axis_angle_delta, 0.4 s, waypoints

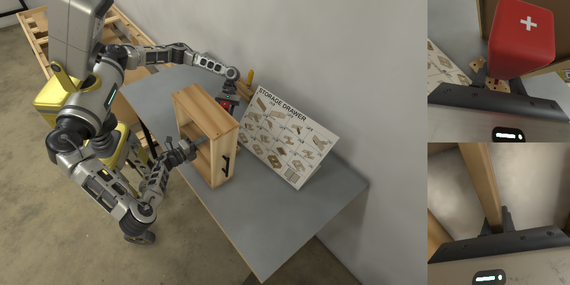R 435 21 190, 75 66 0, 0 0 100, 15. L 504 161 171, -12 -70 -71, -99 17 0, 42. Base. Camera 521 -593 1001, -5 60 -80, 100 8 0

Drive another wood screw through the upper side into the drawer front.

right rotation: -0.03 -1.00 0.02 0.2; gripper: 0.0
left position: 0.0 0.0 -0.3; rotation: -0.02 -0.82 0.57 0.2; gripper: 0.1
base: 0.0 0.0 0.0
